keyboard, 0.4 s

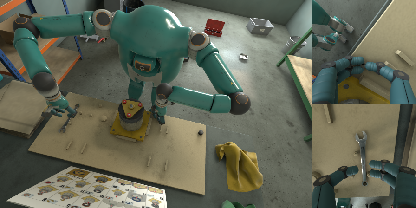R -358 712 406, 1 100 0, -98 1 22, 22, tips 0 -20 130, 12 19 131, -12 19 131. L 98 754 444, 0 100 0, 39 0 -92, 2, tips 0 11 129, 12 -8 130, -12 -8 130. Base. Camera 766, 10 81 58, 99 -12 0

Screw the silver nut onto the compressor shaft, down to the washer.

L> a2 r26 s1 x2
